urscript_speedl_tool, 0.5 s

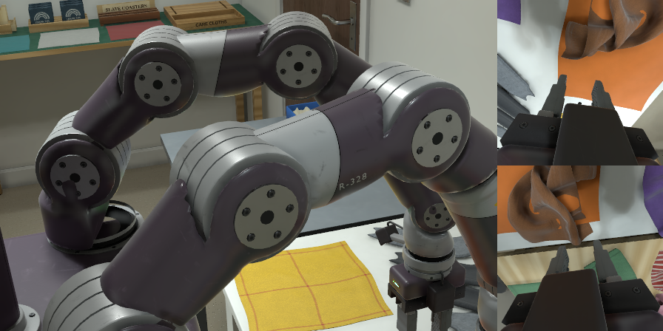R 272 678 638, 0 100 1, 95 0 32, 42. L 223 678 808, 1 100 0, -95 1 -32, 43. Base. Camera 766, -2 43 90, 100 5 0

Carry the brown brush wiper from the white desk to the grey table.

speedl(in_tool([0.000, 0.000, 0.000, 0.00, 0.00, 0.00]), a=5) # right
rq_move(140) # right
speedl(in_tool([0.011, -0.010, 0.009, -0.01, 0.00, 0.22]), a=5) # left
rq_move(138) # left
set_base([0.000, 0.000, 0.000])
